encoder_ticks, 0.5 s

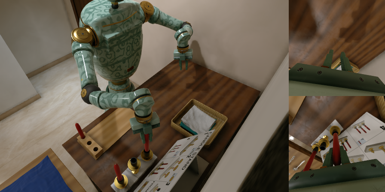R joints 67 32 -32 72 90 -134 93, 621 -356 212, 18 -10 -98, 49 87 1, 20. L joints 60 46 -55 124 109 -132 50, 438 205 179, 19 1 -98, 87 46 18, 24. Torso joints 312. Base. Camera 897 -651 897, -48 50 -72, 74 67 -2
2815,2412,1680,2867,3078,519,3111,20,2733,2569,1423,3465,3286,548,2618,24,312,0,0,2048

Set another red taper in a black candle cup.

2806,2413,1682,2867,3070,530,3103,14,2733,2569,1424,3465,3286,548,2618,24,312,0,0,2048
